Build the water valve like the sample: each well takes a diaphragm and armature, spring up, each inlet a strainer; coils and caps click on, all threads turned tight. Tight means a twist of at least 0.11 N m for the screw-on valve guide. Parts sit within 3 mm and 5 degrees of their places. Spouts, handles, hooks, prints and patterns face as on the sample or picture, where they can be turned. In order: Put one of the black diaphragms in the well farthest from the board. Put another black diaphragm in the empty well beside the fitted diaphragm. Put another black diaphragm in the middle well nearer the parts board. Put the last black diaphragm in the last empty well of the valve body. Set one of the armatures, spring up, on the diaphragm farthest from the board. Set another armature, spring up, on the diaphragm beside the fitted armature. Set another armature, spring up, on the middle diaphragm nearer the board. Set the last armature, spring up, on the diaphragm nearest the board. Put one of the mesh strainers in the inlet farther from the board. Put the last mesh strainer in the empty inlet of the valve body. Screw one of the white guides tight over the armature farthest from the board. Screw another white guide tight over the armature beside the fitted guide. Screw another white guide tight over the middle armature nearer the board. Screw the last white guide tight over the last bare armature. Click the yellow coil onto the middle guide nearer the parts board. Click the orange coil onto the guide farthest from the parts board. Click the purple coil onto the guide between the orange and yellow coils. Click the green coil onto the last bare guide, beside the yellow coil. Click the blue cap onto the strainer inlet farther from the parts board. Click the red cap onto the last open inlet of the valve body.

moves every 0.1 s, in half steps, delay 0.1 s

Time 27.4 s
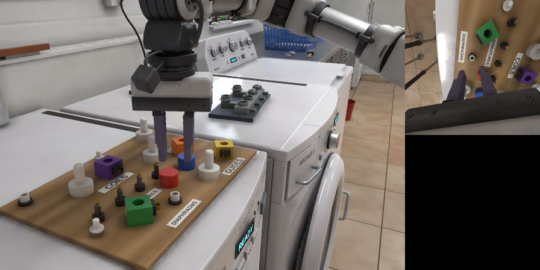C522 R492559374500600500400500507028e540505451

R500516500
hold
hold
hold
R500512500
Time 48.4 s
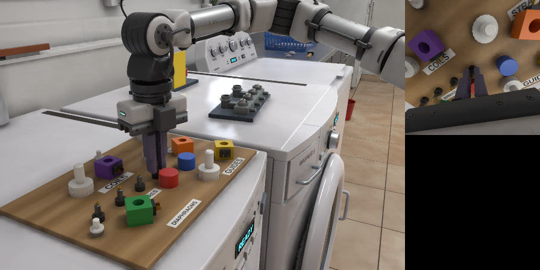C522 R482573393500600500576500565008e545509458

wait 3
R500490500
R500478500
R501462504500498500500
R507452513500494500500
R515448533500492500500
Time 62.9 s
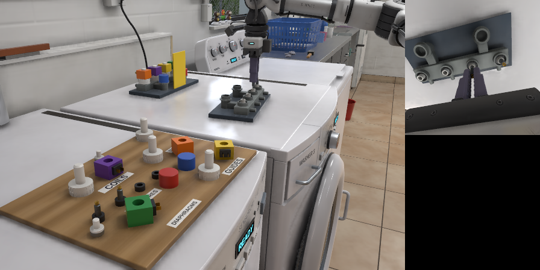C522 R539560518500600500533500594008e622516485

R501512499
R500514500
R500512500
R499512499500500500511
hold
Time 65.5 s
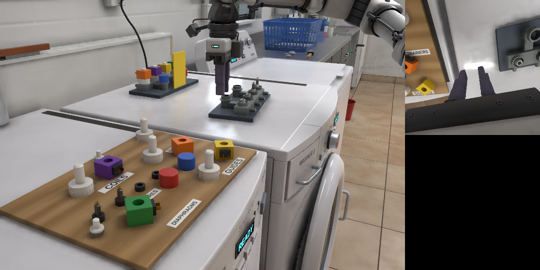C522 R513555462500600500533500594024e598507483

R449500397
R451500395
R452500397e415496471
R451500398
R451500398
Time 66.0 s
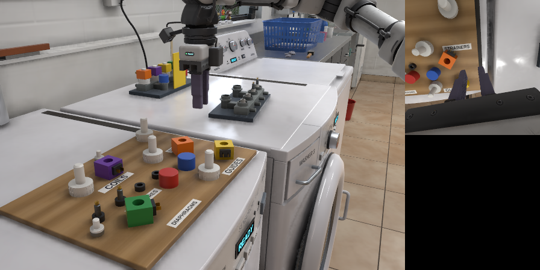C522 R499555433500600500533500594024e577504477

R451500395501500501500
R451500395
R452500397
R452500397
R451500395
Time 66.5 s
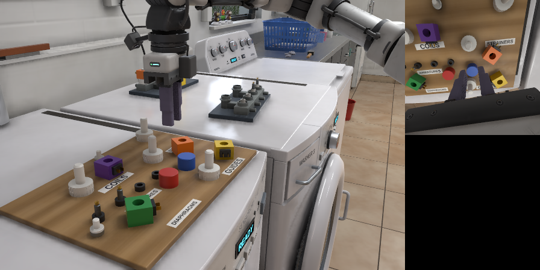C522 R487555406500600501533499594024e555501464

R451502395
R452506400
R455512405
R463518422
R472522441
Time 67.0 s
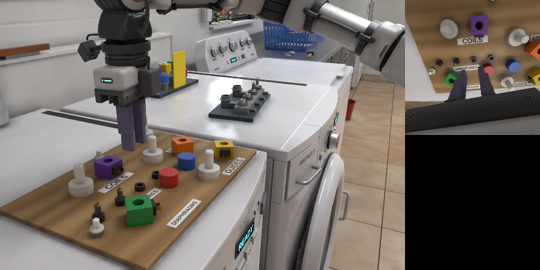C522 R474556379501600500533500594024e537502445

R485526470
R495526489
R500518500
R500508500
hold
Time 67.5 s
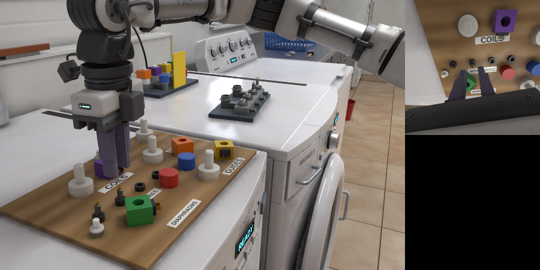C522 R471562371500600500533500594024e532505438

hold
R500510500
R501524499
R501538499
R501542499
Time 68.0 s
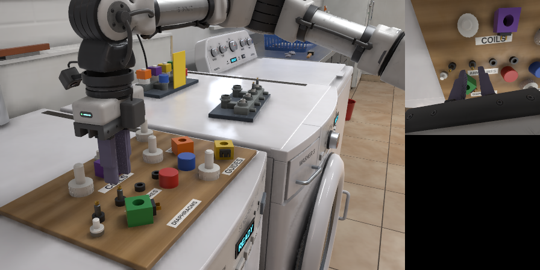C522 R471566371500600500533500594024e531506438

R500536500
R500526500500500500477
R500514500
R500506500
R500502500
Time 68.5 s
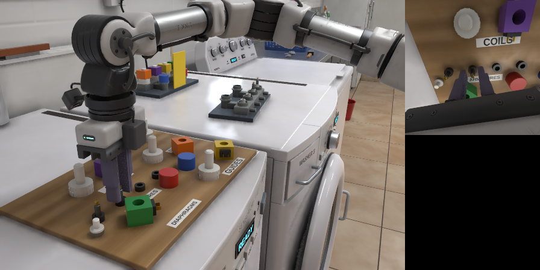C522 R471573371500600500533500594015e530510439

hold
hold
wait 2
R500490500
R501478501
R503462506
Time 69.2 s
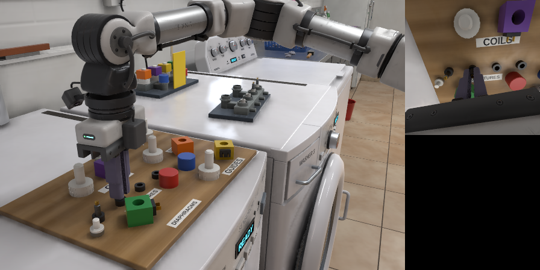C522 R471572371500600500533500594007e530510439

R508450514
R516446534
R527452557
R537462580
R545472595
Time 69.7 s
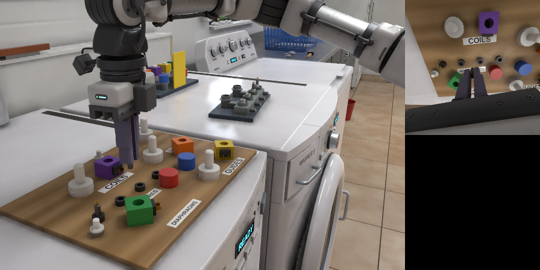C522 R475560380500600500533500594007e536503444

R549484602e571494579
R551492603e574502576
R551498603
R551500603
R549500602
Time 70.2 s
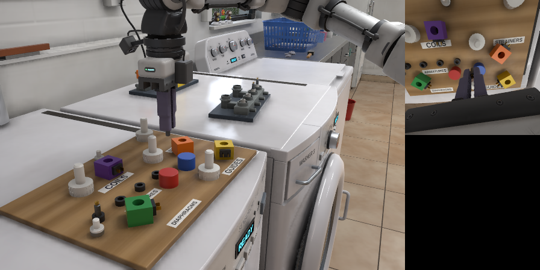C522 R488557406500600500533500594007e554502464

R549500602
R548500603
R549500605
R551500603
R549500602
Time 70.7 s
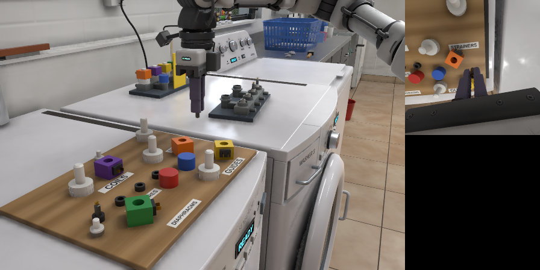C522 R500557433500600500533500594008e577503477

R549500602e581520528
R549500602
R548500603
R549500605500500500500
R551500603
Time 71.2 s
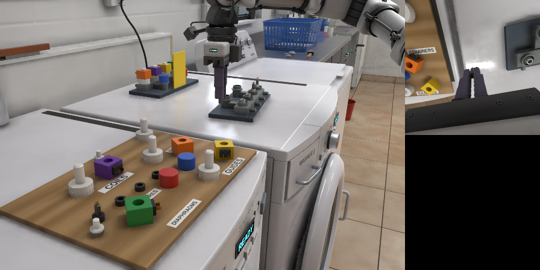C522 R513557460500600500533500594008e598507484

R551500603
R549502602
R548502603
R548502600
R545502595
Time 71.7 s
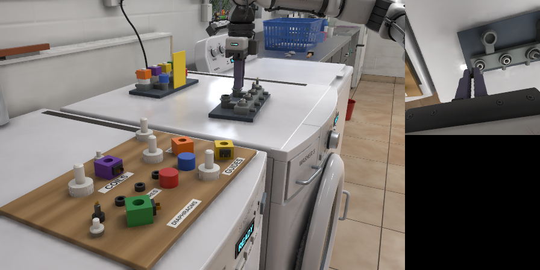C522 R526557487500600500533500594008e615511485

R539504579
R528506559
R516514534
R505520514
hold
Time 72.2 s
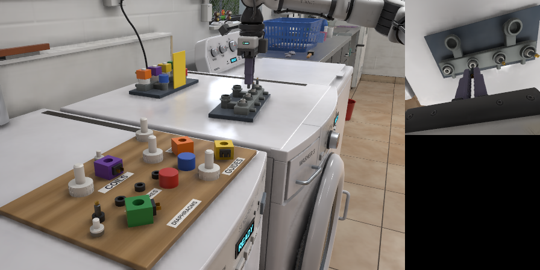C522 R533559502500600500533500594008e621513484

hold
R500500497
hold
hold
R500504500
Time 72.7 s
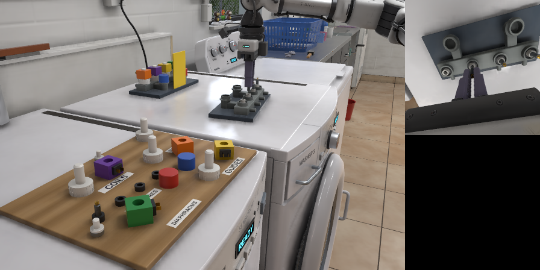C522 R533560502500600500533500594008e622514485

R500508500
R499510499
R499512499
R500512500
R501512501
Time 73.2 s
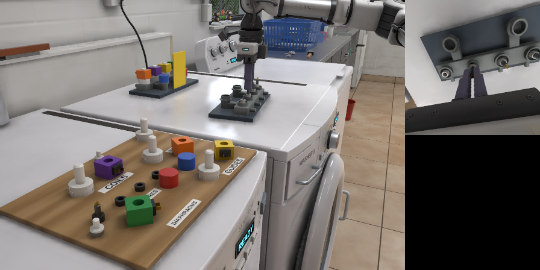C522 R533562502500600500533500594008e622515485

R500512500500500500511
R500508500
hold
hold
hold
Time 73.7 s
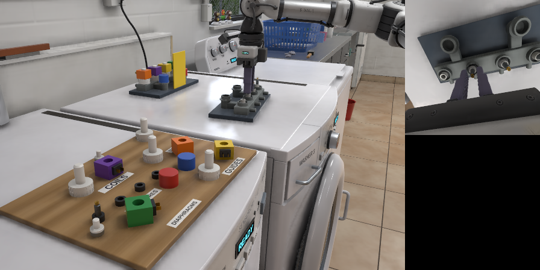C522 R533564502500600500533500594019e622516485

hold
R500486500
R499470499
R496464490500502500500
R489468477500504500505
R477474453500506500500
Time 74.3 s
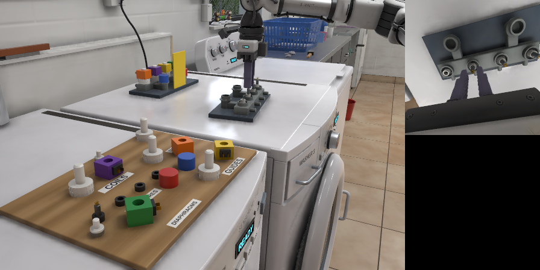C522 R533560502500600500533500594019e621514485

R465482431500508500500
R456488410500510500500e463490502
R452492402500510500500
R451496398499510499500
R451498398499510499500
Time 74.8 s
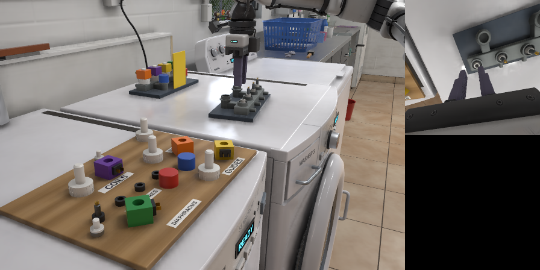C522 R524555483500600501540500592024e614510484

R451500398500510500500
R451500398500510500500
R451500398499510501500
R451500398499508501500
R452500400500508500500
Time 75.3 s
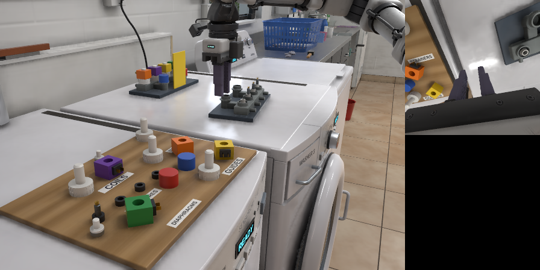C522 R511555457500600500548500588024e598505483

R451500398500510500500
R451500398500510500500
R451500398500510500500e416494469
R451500398499510501500e409520470
R449500399499510501500e409520465
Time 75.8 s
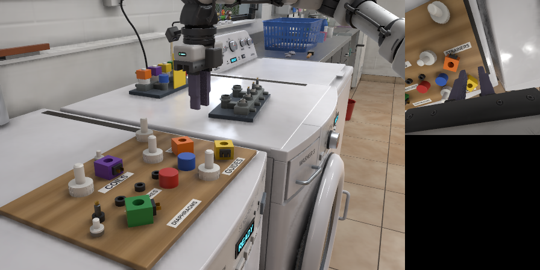C522 R499555430501600501556499583024e577501476

R452500400500508500500e414506455
R452500400501508501500
R451500398500510500500
R449500399500510500500
R449500399499510501500
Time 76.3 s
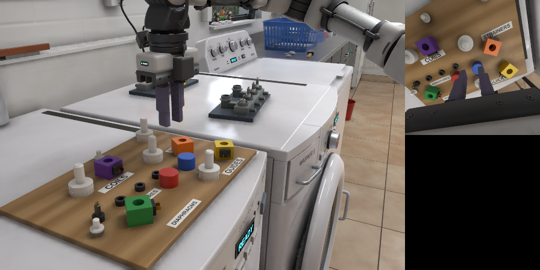C522 R486555404501600500562499578024e554502463

R451500398500510503500
R451500398501510501500
R451504398500508500500
R452508402499508501500
R455512408499510501500
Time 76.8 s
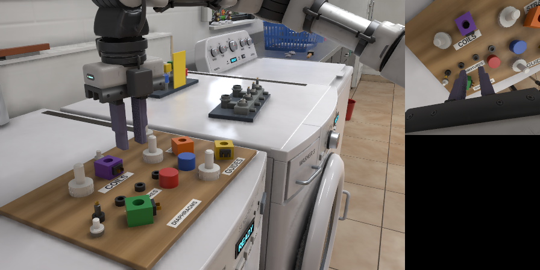C522 R474555377501600500569499572024e536502442

R464516424500510503500
R475522444501510501500
R487528471500508500500
R493528490499506501500
R497518500
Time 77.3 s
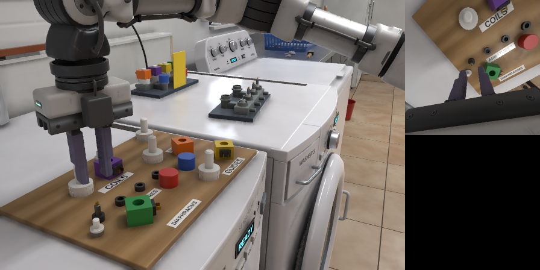C522 R466560360501600500575499566024e526505426

hold
hold
R500512500
R501526501
R501538501
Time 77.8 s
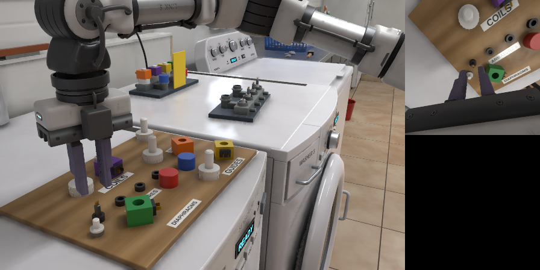C522 R465564360500600500576500565024e526506427

R501542499
R501536499
R500526500500500500477
R500514500
R500508500
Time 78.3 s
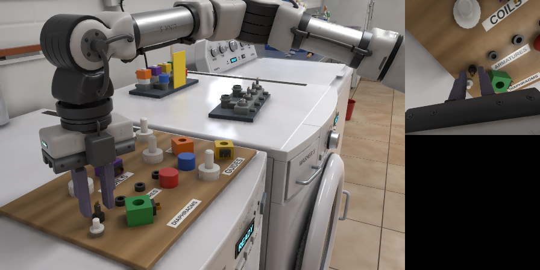C522 R465572360500600500576500565024e525510428

R500502500
hold
hold
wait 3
R500490500
R501478501
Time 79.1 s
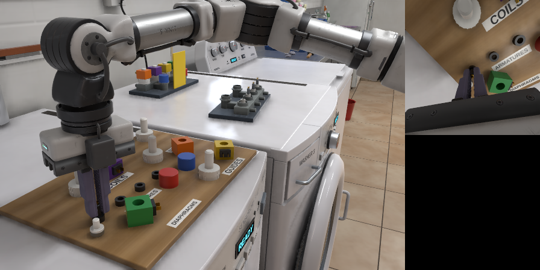C522 R465573360500600500576500565008e525511428

R503462506500496500500
R507452513500494500500
R516448532500492500500
R527452552501490499500
R537462578501490499500e540482569
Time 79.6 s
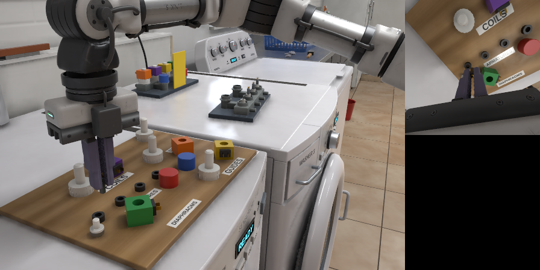C522 R468562364500600500573500569008e528506430

R544472590499490499500
R549484599499490499500
R551490601499490499500
R551496601501490499500
R551498601501490499500
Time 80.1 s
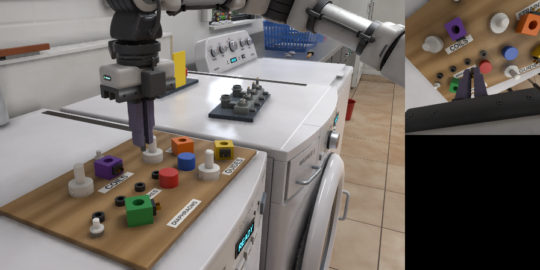C522 R479557388500600500566501575008e541502451

R551500601501490499500
R551500601499490499500
R551500601499490499500e579514563
R549500602500490500500e582516558
R548500600500490500500e583516551
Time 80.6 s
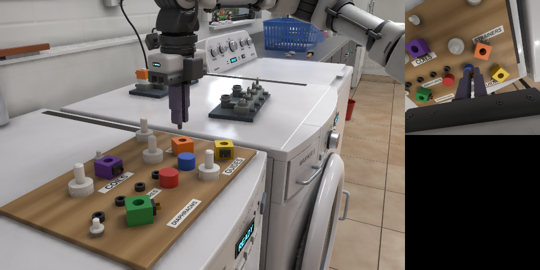C522 R493556415500600500559500581008e562503469

R549500599501490499500
R551500601501490499500
R551500601500490500500
R551500601499490499500
R551500601499490499500
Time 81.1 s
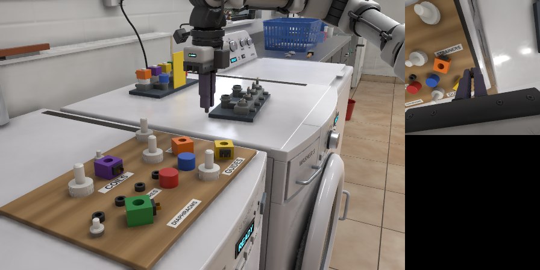C522 R505556441499600500551500586008e584507481

R548502600501490499500
R548500600503490500500
R549500599500490500500
R551500601500490500500e568522508
R548502598500490500500e561526506
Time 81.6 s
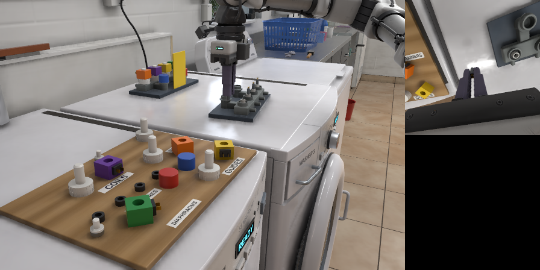C522 R518557467500600500543500590008e604511485

R545502592500490500500
R537504575500490500500
R528506556501490499500
R516514532501492499500
R507520513501494499500
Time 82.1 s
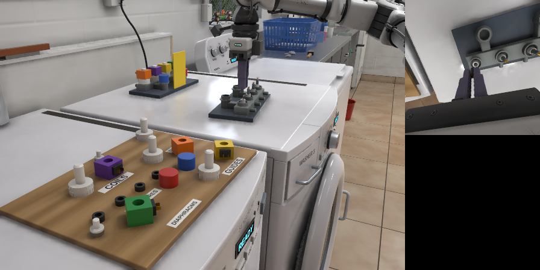C522 R528558486500600500535500594008e617516486

R501516501500496500500
hold
hold
hold
R500502500
R500506500
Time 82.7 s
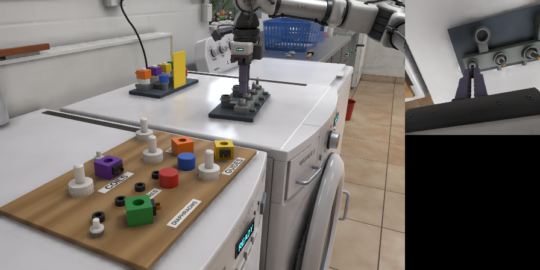C522 R528560487500600500533500595008e618517486

R500510500
R500512500
R500512500
R500512500
R499512501
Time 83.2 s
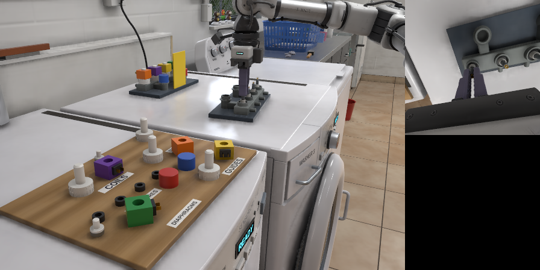C522 R528563487500600500533500595008e618518486

R499512501500500500511
R500508500
hold
hold
hold
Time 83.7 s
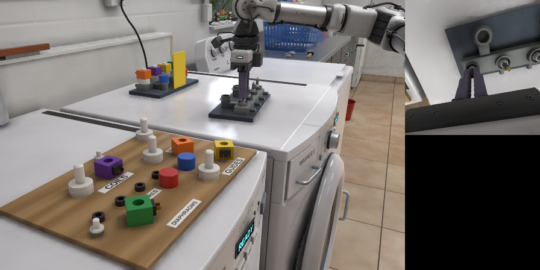C522 R528565487500600500533500595013e618519486

hold
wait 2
R500484500
R499470499
R492464494
R482468484500500500505
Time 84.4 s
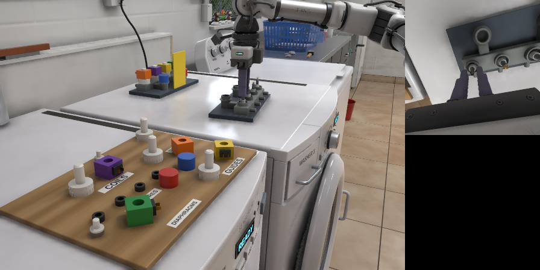C522 R528562487500600500533500595019e618518486

R464474465
R446482446
R433490432
R426494424
R422496420
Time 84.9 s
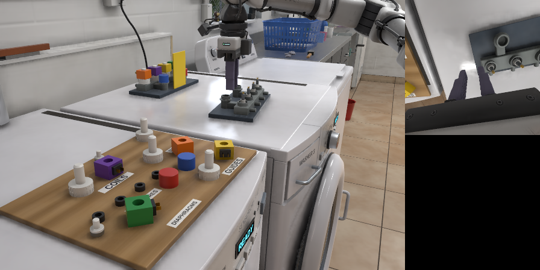C522 R518556477500600500533500595024e607513486

R420498418
R422500420501500501500
R422500420
R422500420
R422500420
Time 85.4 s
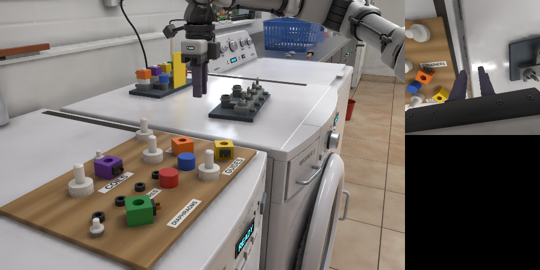C522 R498555456500600500533500595024e583510481

R422500420
R422500420
R420500421
R420500421
R422500420
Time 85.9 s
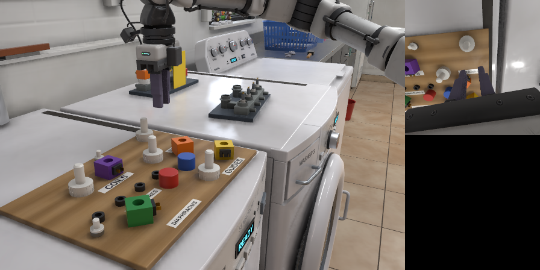C522 R477555435500600500533500595024e560509470

R423504421
R424508423
R429512427
R441516440501500501500
R457522458
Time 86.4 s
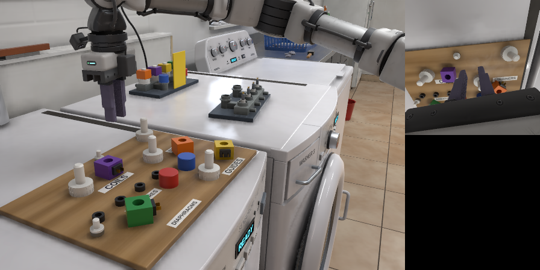C522 R458557415501600500533500595024e539510452

R477526478
R492528494
R500518500
hold
hold
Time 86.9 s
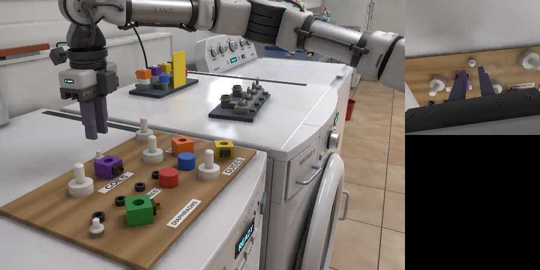C522 R452562409500600500533500594024e534513446

R500500500
R500502500
R499512501
R497522500
R497534500
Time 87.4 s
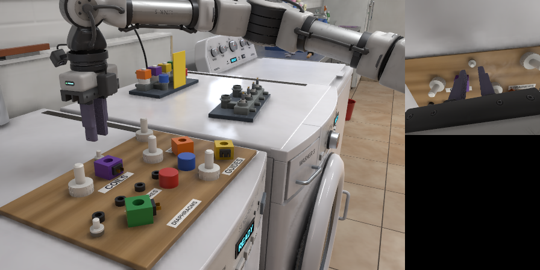C522 R452564409500600500533500595024e534513446

R500538500
R501534501
R500524500500500500477
R500514500
hold
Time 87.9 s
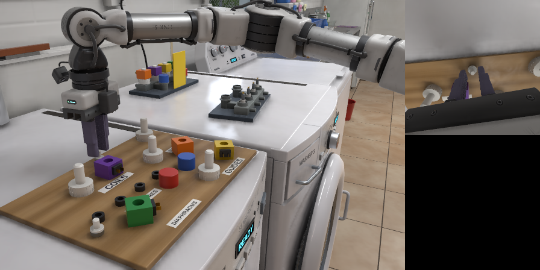C522 R452572409500600500533500595024e533517447

hold
hold
hold
hold
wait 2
R500484500
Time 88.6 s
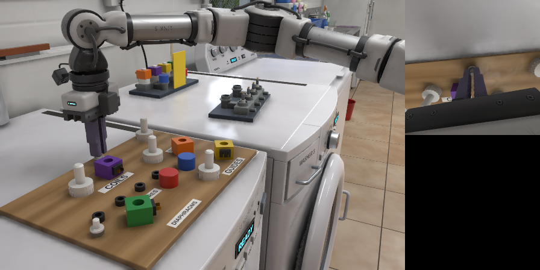C522 R452572409500600500533500595007e533518447

R503466503
R509448516
R519440532e519480520
R534442553e533478538
R545454571
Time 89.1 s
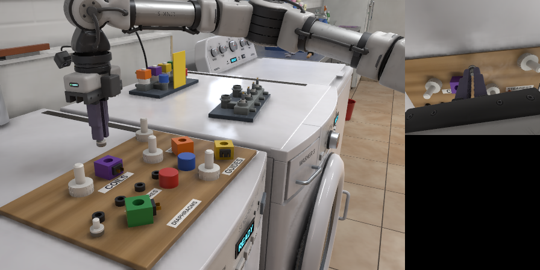C522 R453563412500600500533500595007e536514449

R555466588
R559478595
R564490600
R564496600499500499500
R564500600
